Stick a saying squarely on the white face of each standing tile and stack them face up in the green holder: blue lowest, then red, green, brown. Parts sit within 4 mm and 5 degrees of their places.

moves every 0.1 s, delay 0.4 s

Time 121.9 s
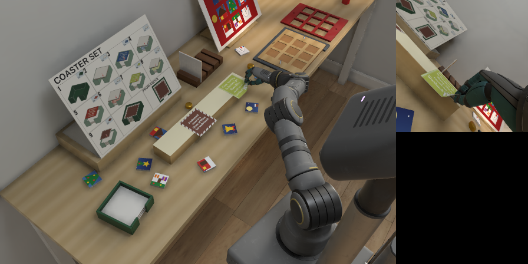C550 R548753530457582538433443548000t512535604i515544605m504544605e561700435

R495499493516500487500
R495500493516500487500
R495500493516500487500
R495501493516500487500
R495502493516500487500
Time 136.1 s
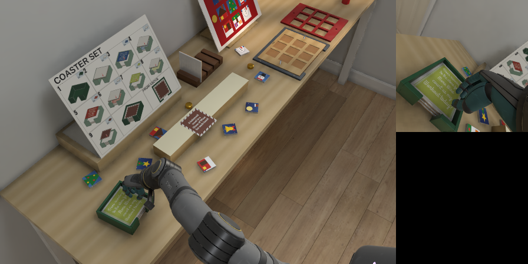C550 R453757406495600502411495545013t513526604i518552605m503552605e510676333

R500490501t500496500i500504500m500504500
R502477500500499500500t500493500i500506500m500506500
R510466496502496500500
R520465490504492501500t500497500e518474486
R530472485506488501500e524469486
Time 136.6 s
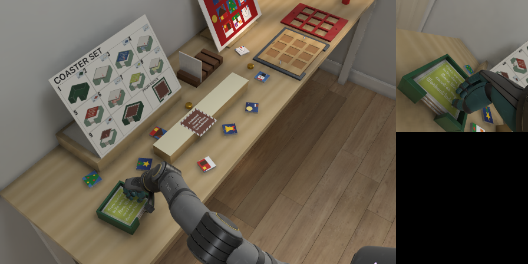C550 R453760406495600502411495546012t513527604i518552605m503552605e510677333

R537480481507485501500
R542485479507484501500
R543486478507483501500
R543486478508483501500
R541487479508483500500
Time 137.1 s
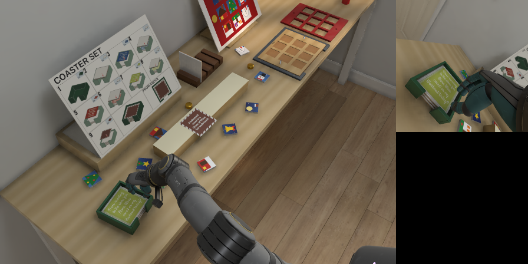C550 R459747403494600506408492538024t513521604i518558605m503558605e516668329

R538488481507485500500
R531491484505487500500
R519494490
R509498497501496500500
R502500500
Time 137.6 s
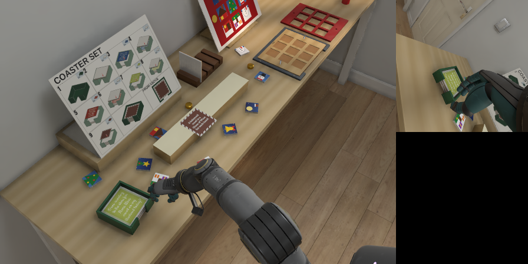C550 R478740393489598518401487511024t513521604i518558605m503558605e535654325

hold
hold
hold
hold
B501499500
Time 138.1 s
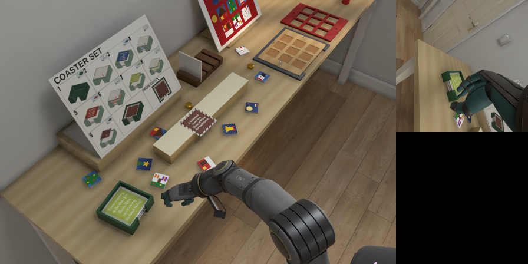C550 R487738389486597521401486498024t513521604i518558605m503558605e545650324

B503494500
B507487500
B511481500
B515475500
B518468500
B521462499
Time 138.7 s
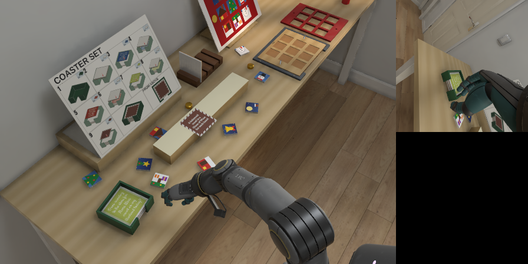C550 R487738390486597521401486498024t513521604i518558605m503558605e545650325

B524458499
B527453500
B530449500
B532445500
B533442499
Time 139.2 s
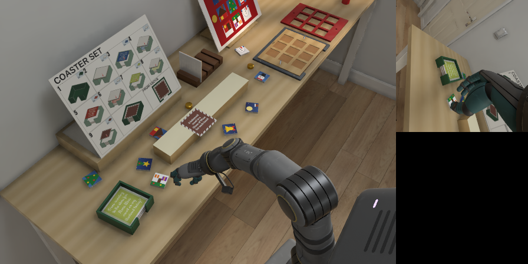C550 R493738409486597521401486498024t513521604i518558605m503558605e550650342

B534440499
B535439500
B536438500
B536438499
B535439499
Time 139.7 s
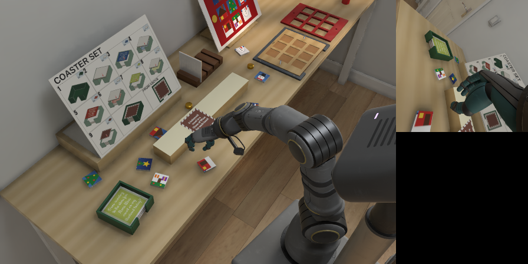C550 R503738441486597521401486498024t513521604i518558605m503558605e560650373

B534440500
B533442500
B532445500
B529449499
B527453499
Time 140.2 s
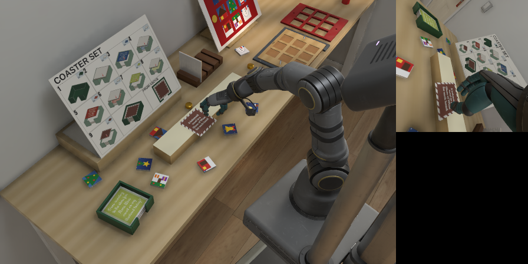C550 R514738478486597521401486498024t513521604i518558605m503558605e571650410

B524457500
B522462500
B518468500
B515475500
B511481500
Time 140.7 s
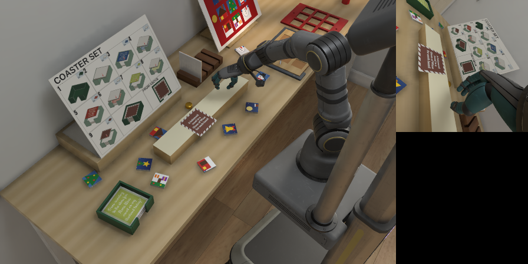C550 R524738510486597521401486499024t513521604i518558605m503558605e581650442

B507487500
B504494500
hold
hold
hold
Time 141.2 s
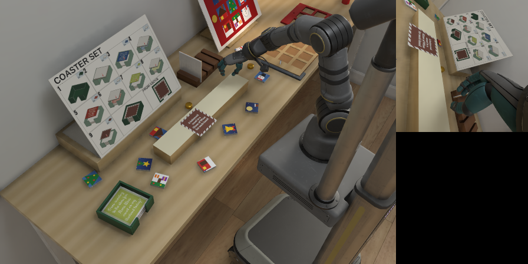C550 R529738526486597521401486498024t513521604i518558605m503558605e586650460

hold
R493497505503493501500
R486494510506487501500
R481493513509482501500
R481493514509481501500
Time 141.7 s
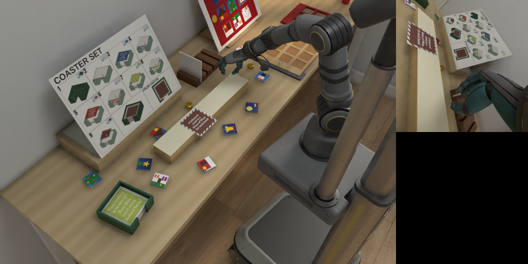C550 R529738527486597521401486498024t513521604i518558605m503558605e587650462

R481493514509481502500
R481492515509481502500
R480492514510481502500
R481492514510481502500
R481492514509481502500
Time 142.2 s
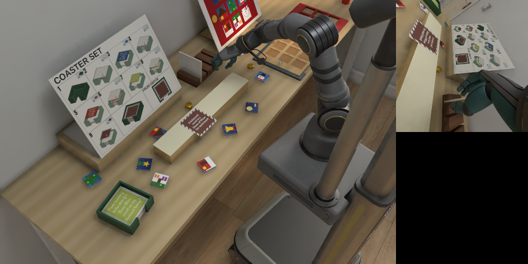C550 R522735531479594527404486474024t513521604i518558605m503558605e579653464

R481492514509480502500
R480493514509480501500
R480493515510481501500
R479496516509481502500
R478500517509482502500
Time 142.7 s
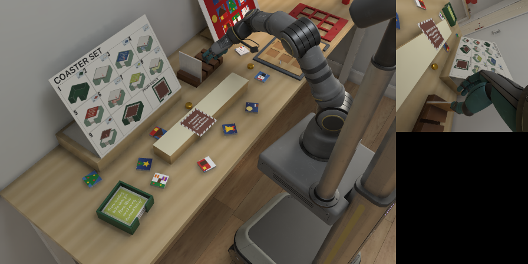C550 R512731538467589533418490444024t513521604i518558605m503558605e570659471

R479509516506487502500
R482516513
R490514508501498501500
hold
hold
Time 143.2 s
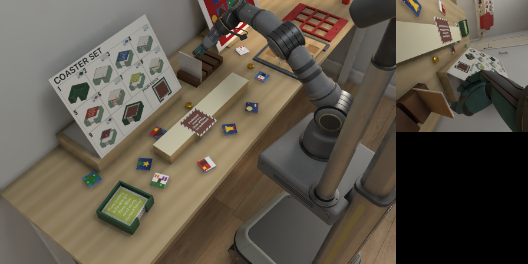C550 R502730545455583533439499421024t513521604i518558605m503558605e563668480

hold
Re494503496
Re487510492
Re482515490
Re480519490
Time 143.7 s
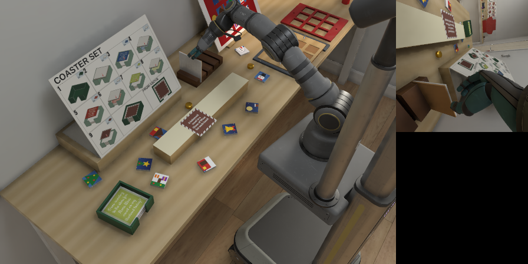C550 R498734548453582533442500418024t513521604i518558605m503558605e561674485

Re480521490
Re481524491
Re483526493
Re485527494
hold
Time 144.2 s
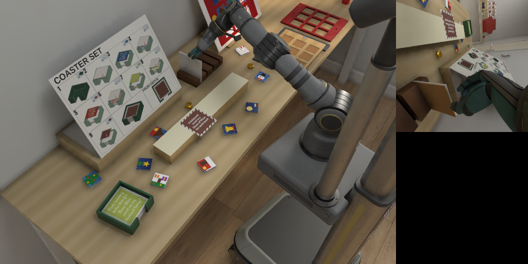C550 R498734548453582533442500419024t513521604i518558605m503558605e555679482

hold
R500500501
hold
hold
hold
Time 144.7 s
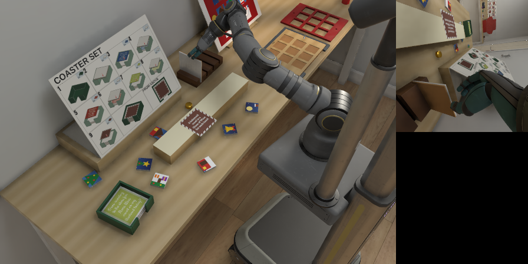C550 R498734548453582533442500419024t513521604i518558605m503558605e548690479

R496508504501500500500
R491516507
R488521510
R489520509
R493513506
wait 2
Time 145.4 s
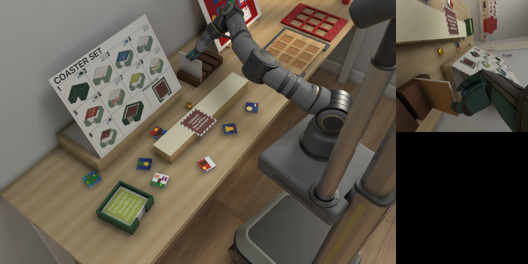C550 R496738550453582534442500418024t513521604i518558605m503558605e548692480

hold
Rt500504500i500495500m500496500
hold
Rt500504500i500495500m500496500
Rt500504500i500495500m500496500
Ri500495500m500496500
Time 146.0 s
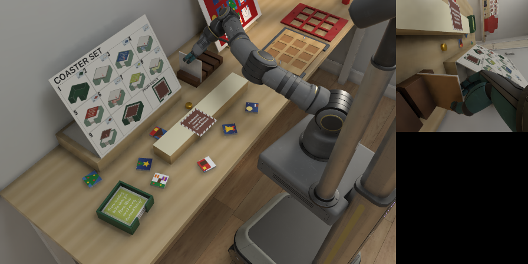C550 R493742552453582534442500419024t513521604i518558605m503558605e548695484

Rt500503500i500495500m500496500
Rt500503500i500495500m500496500
Rt500504500i500495500m500496500
Ri500494500m500496500
Ri500497500m500495500
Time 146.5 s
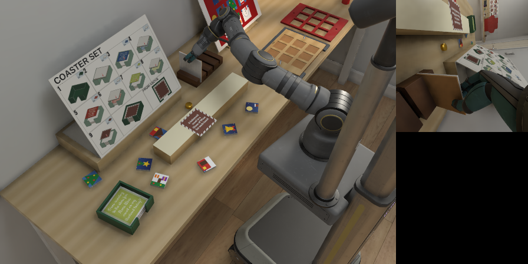C550 R493742552453582534442500419012t513526604i518551605m503552605e548695483

Rt500499500i499499499m500495500
Rt500501500i499497499m500499500
Rt501514495i499491496m500498498
Rt503526489i499485493m500496497
Rt504533484i498480490m501492495
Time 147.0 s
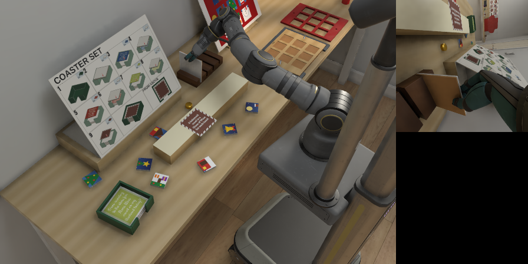C550 R493742552453582534442500419005t513529605i518546607m503546605e548695483

hold
Rt504530485i499478489
hold
R501494500e499501499
R500483500
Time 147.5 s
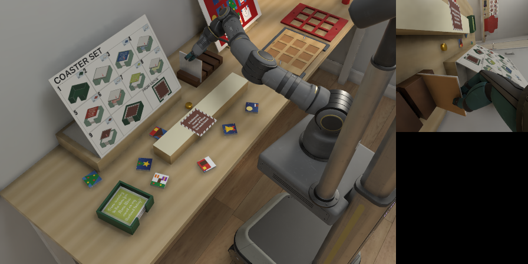C550 R493742552453582534442500419001t513530604i517543606m504544604e548695483

R502474499500501501500
R507469496499504503500
R512473492498508505500
R518481488497512507500
R521489485497514508500
R523493483496515508500e496483465
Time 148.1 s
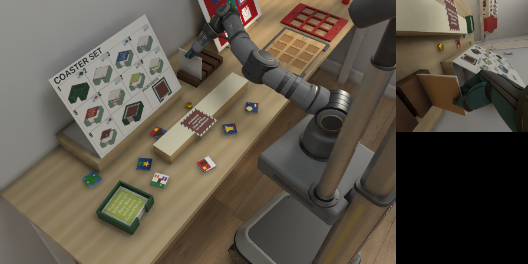C550 R493737551453582534442500419001t513530604i518543606m505544604e548694483

R523494483496516508500
R523494483496516509500
R523494484496515509500i498479489m499491495
R522494486497514508500
R516496489497511505500
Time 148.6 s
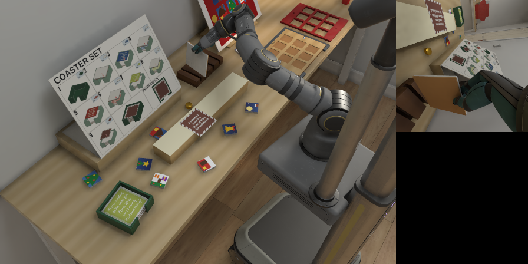C550 R501729546451578539428490431001t513530604i518543606m505545604e547685470

R509498494
R503500498499502501500
hold
R500499501
hold
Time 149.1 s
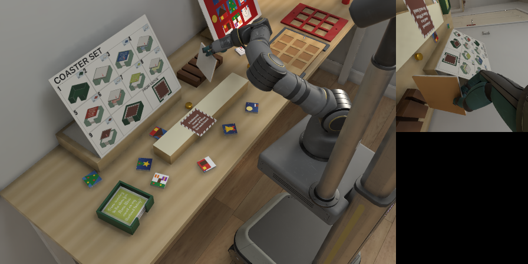C550 R511726539451573547416476451001t512530604i518543606m503545604e549677457

hold
hold
B498503500
B495510500
B491517500
B487524500
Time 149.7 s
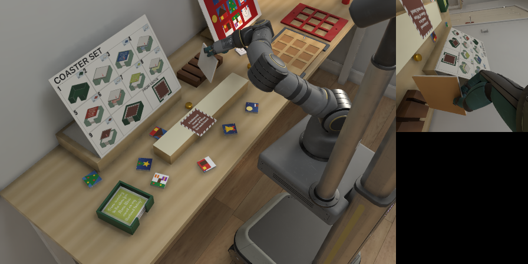C550 R512726538452573547416475453001t512530604i518543606m503545604e549677456

B483530500
B480536501
B476541501
B474546500
B472551500
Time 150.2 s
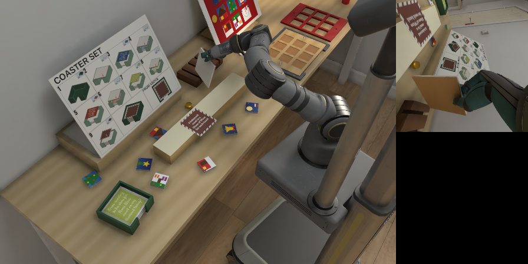C550 R509726530452574547416475453001t512530604i518543606m503545604e546677449

B469555501
B467558501
B467560501
B466561500
B465562500
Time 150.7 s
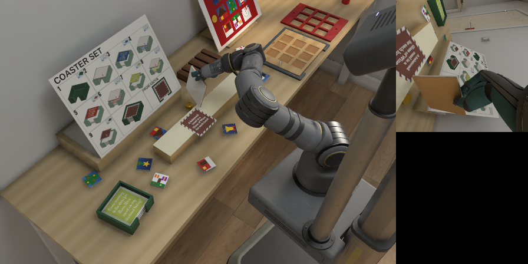C550 R500726502451574547416475452001t512530604i518543606m503545604e538677423

B465562501
B466561501
B467559501
B468557500
B470554500
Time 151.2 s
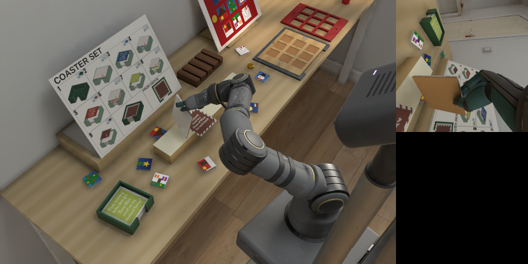C550 R488726466451573547416475452001t512530604i518543606m503545604e527677387

B473549501
B475544501
B478539500
B481534500
B485528500
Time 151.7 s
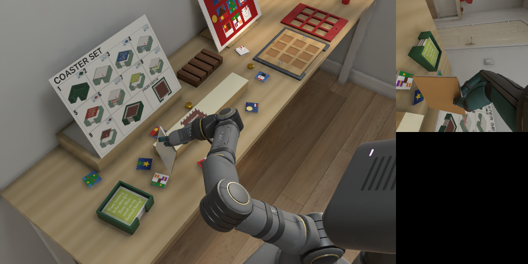C550 R477726431451573547416475452001t512530604i518543606m503545604e516677352

B488521500
B492514500
B496507500
hold
hold
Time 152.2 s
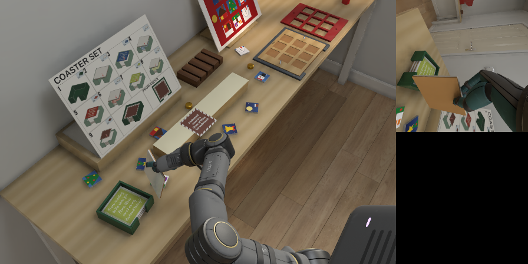C550 R471726411451573547416475452001t512530604i518543606m503545604e509677330

hold
hold
Rt505530485i498480490
hold
hold
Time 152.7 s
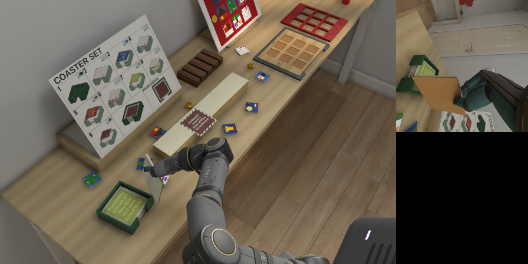C550 R470726408451573547416475452001t512530604i518543606m503545604e508677326

R495502498499506504500
R490504496497513507500
R486506493496517509500
R486506493496519510500
R486506493496519510500
R485506493496519511500e502503475
R485505494496518511500e502505476
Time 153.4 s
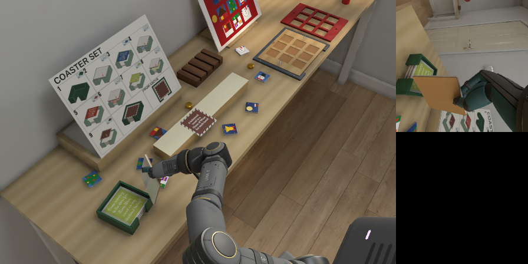C550 R468727407452572550414471458001t512530604i518543606m503545605e508676323

R485506494496518510500e502506476
R485506494496519510500e502508476
R485506493496519510500e502510476
R485506493496519510500e501514476
R485505494496518510500
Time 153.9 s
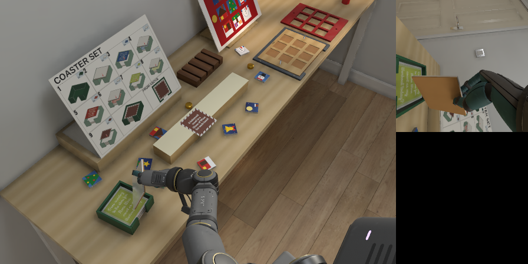C550 R461730404456568559412454488001t512530604i518543606m503545605e509676312

R485505494496518510500
R486505495497516510500
R491504496498511506500
R496501498499505503500
hold
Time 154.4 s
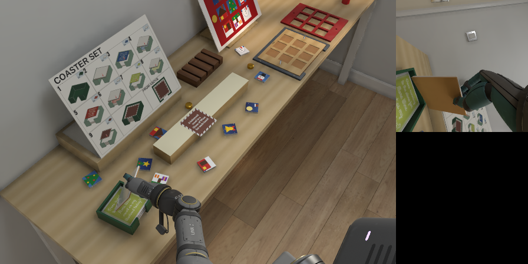C550 R454733402465566566421441517001t512530604i518543606m503545605e510681301

hold
hold
R500503502499502502500
R500506503497505503500
R500509503
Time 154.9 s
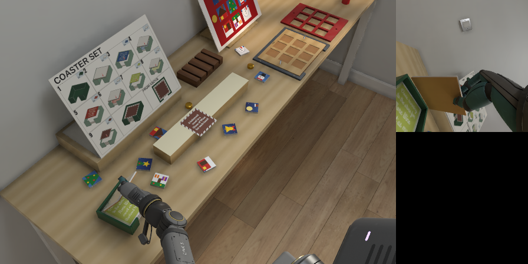C550 R450734400469565569431435531001t512530604i518543606m503545605e510687295

R500509503500503501500
R499509503502502500500
R497509501503503499500
R493509498505504497500
R490508496506505497500
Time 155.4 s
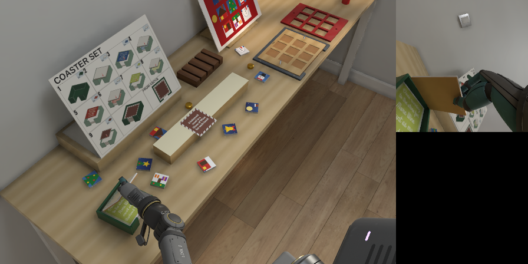C550 R450737401471566569434434536001t512530604i518543606m503545605e509690294

R492505496505503498500
R496502498
hold
hold
R502502501495496500500t504523490i498485493m501492496
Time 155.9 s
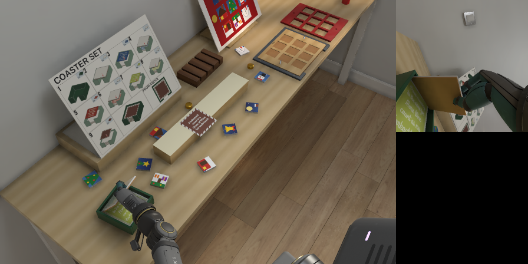C550 R447741400477562575434434535001t512530604i518543606m503545605e507701291

R504505500489492500500t501508497i499495498m500497498
R506508500485489500500t500499500i500501500m500501500
R506509500483488500500t499499500i499501500m499502500
R505510501482488499500t500499500i500502500m500503501
R504510501481489499500t500499500i500502500m500503501
